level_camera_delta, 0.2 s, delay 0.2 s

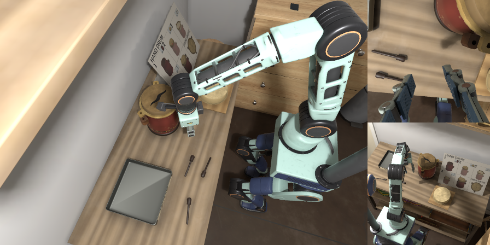R 7 746 394, 5 99 13, -17 -12 98, 50. Base. Camera 950, -2 88 48, 100 2 0

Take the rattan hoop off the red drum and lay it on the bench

R473453582490545510500 B500500500
